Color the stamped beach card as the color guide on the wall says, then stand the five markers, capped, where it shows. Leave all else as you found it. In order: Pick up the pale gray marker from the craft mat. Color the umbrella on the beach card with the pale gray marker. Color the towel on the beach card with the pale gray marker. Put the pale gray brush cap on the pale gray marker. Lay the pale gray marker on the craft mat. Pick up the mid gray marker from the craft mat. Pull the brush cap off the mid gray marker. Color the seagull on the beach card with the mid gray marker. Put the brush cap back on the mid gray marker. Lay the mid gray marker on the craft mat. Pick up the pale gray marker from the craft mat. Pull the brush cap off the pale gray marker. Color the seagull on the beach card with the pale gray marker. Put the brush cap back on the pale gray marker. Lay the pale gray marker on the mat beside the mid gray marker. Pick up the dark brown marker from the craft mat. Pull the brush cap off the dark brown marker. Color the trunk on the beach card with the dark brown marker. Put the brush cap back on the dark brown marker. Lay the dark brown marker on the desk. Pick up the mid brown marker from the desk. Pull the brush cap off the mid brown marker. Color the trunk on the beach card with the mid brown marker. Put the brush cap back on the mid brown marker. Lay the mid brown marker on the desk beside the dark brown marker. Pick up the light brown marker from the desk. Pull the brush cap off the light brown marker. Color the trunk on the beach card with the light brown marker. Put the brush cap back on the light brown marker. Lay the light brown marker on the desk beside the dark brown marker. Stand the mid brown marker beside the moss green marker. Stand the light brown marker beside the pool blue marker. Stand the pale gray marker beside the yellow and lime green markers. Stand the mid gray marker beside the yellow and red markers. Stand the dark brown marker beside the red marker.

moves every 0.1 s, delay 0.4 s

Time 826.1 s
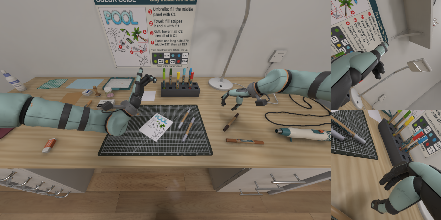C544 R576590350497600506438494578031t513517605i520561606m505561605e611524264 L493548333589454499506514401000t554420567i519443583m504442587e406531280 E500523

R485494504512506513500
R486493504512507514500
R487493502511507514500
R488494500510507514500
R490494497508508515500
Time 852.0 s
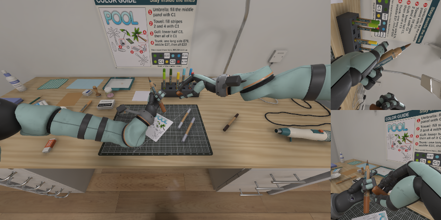C544 R514559327424564490468476592007t512527604i520547605m506548606e605512263 L502555335562427528487454412000t554419566i520462548m505464545e411542285 E500523

R510538496510498477500 L499505504475501481500e499505499
R506531496508498481500 L499504503476500481500e500504500
R503520497506499487500 L499505502476500481500i500496499m499495499e498502500
R502511498503500492500 L499507502475501481500i500497499
R501504498501500496500 L499506502475500481500m500496499
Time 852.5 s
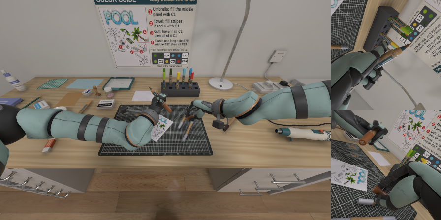C544 R524584326462592508454474585007t513527604i520547605m506547606e602510265 L501558339538430560466429438000t554419566i519462547m505464545e411546285 E500523

L498506501476500481500i500498499m500498499
L498508501476500481500m500497499
L498509501476500481500m500498499
L499510501476500480500m500497498
L499511500476500480500i500497498
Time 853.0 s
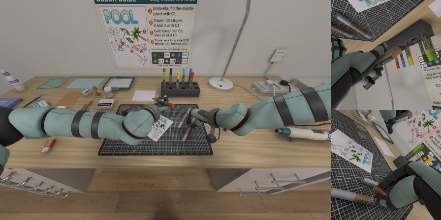C544 R528595325483597517447477582007t513527604i520547605m506547605e596510269 L500562341517456588438426475000t554419566i519462548m504463545e409547284 E500523

L498512499476500481500e493500496
L497512499476500481500i500496498m500495498
L497513498477500481500
L498514498479500482500
L498513499482500485500
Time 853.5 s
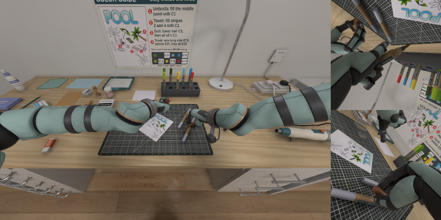C544 R527595325483597516447477582007t513527604i520547605m506547606e596510270 L499570342507497600414450505000t554419566i519462548m505464545e406549282 E500523

L498514499486500488500
L499517498492501493500i500497499m500496499
L500520498497501497500
L500517499
L500512499
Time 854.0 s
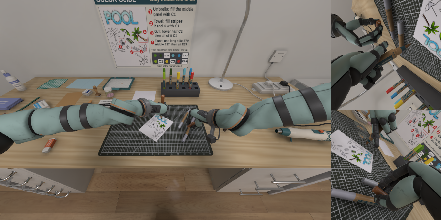C544 R527595325483597516447477582007t513527604i520547605m506547605e596510270 L498580342514538592402490519000t554419566i519462547m505463545e402551280 E500523

L500505498
R500498499
hold
hold
hold
